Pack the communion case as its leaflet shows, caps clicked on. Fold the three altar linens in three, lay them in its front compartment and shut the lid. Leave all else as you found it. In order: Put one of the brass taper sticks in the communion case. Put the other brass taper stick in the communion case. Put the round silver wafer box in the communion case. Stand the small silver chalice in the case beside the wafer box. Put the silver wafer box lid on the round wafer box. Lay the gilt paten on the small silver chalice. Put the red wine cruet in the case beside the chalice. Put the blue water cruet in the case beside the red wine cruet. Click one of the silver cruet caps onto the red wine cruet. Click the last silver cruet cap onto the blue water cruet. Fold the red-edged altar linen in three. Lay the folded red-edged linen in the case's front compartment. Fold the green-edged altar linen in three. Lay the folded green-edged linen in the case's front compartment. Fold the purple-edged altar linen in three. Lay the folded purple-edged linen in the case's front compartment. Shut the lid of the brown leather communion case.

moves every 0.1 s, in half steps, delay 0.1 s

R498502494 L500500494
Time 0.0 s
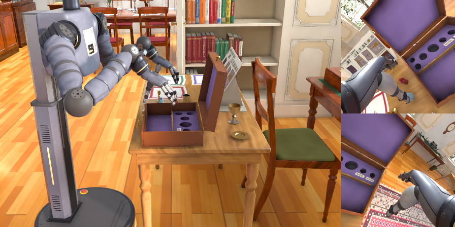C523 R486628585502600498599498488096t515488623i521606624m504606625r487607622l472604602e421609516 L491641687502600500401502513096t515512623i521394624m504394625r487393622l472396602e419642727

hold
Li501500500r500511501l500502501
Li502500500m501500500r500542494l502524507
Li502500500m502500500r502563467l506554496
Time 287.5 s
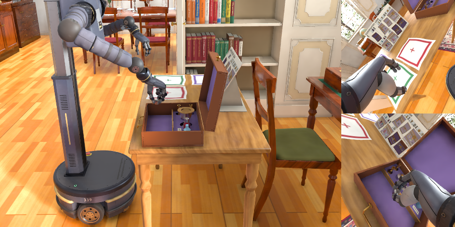C523 R483652645500600503592499540011t516531624i525556626m506559625r490542556l478542551e396563617 L453636823500600500414500550052t515487625i523419626m506420625r490460566l478461559e367611873

R519500450500528500500
R519500448500528500500
R521500448500528500500
R521500450500528500500
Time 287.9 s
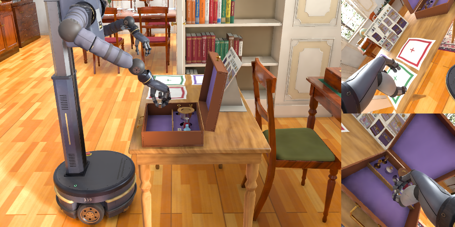C523 R487652633500600504598499519011t516531624i525556626m506559625r490542556l478542551e397563617 L453636823500600500414500550052t515487625i523419626m506420625r490460566l478461559e367611873

R521500448500528500500
R519498448500528500500
R521498450500528500500
R523500450500526500500
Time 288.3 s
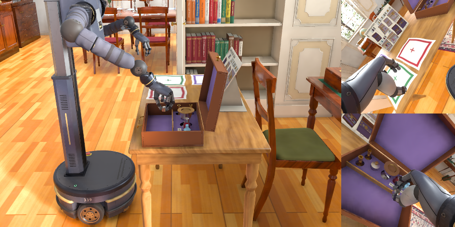C523 R492652622501600504600499498011t516531624i525556626m506559625r490542556l478542551e399563617 L453636823500600500414500550052t515487625i523419626m506420625r490460566l478461559e367611873

R529502452500524500500
R541502457500518500500e542500507
R556502461498510500500e560502511
R568500465498506500500
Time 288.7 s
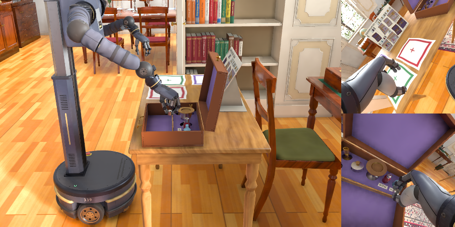C523 R501653612501600504599499484011t516531624i525556626m506559625r490542556l478542551e408564619 L453636823500600500414500550052t515487625i523419626m506420625r490460566l478461559e367611873

R572502469
R564508475
R550516479
R528526488
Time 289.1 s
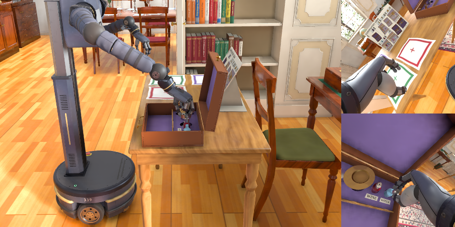C523 R515655607501600504599500483011t516531624i525556626m506559625r490542556l478542551e422569624 L453636823500600500414500550052t515487625i523419626m506420625r490460566l478461559e367611873

R510534496
R502528498
R500516500
R500508500
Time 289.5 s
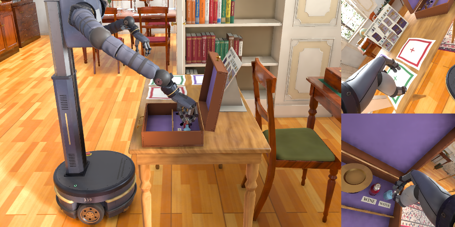C523 R516660606501600504599499483011t516531624i525556626m506559625r490542556l478542551e425574627 L453636823500600500414500550052t515487625i523419626m506420625r490460566l478461559e367611873

hold
hold
hold
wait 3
R500500500502500498500
